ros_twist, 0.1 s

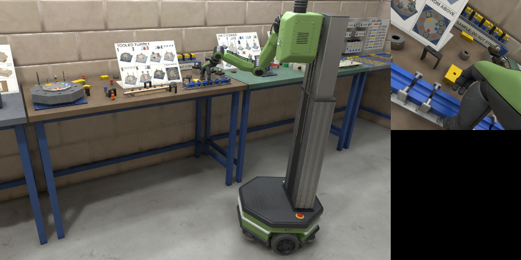R 493 -395 908, 5 4 -100, 47 -88 -1, 53, tips 15 13 124, 24 81 125, 7 81 125, -10 40 65. Base. Camera 565 1694 1472, -1 -91 -41, -100 -1 3

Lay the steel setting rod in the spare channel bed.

twist: {linear: {x: 0.002, y: -0.001, z: 0.089}, angular: {x: -0.02, y: 0.00, z: -0.01}}
gripper: {position: 0.056}
thumb: {thumb_x: 0.000, thumb_y: 0.000, thumb_z: 0.000}
index: {index_x: 0.000, index_y: 0.000, index_z: 0.000}
middle: {middle_x: 0.000, middle_y: 0.000, middle_z: 0.000}
ring: {ring_x: 0.000, ring_y: 0.002, ring_z: 0.011}
cmd_vel: {linear: {x: 0.000, y: 0.000}, angular: {z: 0.00}}
